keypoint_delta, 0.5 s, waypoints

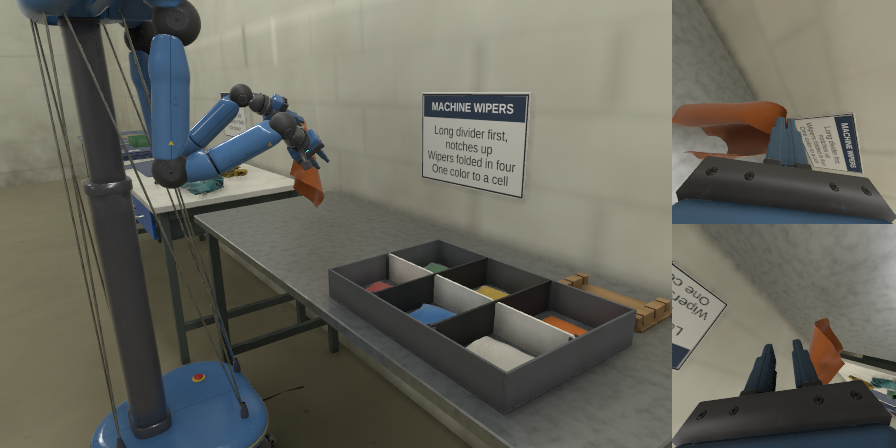R -60 248 1519, 41 57 71, -82 57 1, 26. L -134 140 1740, 80 44 41, 57 -77 -30, 2. Base. Camera 512, -1 29 96, 100 5 0

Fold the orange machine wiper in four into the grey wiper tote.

R505529494487502508477478524 L503497503499502498505494498 B500500500
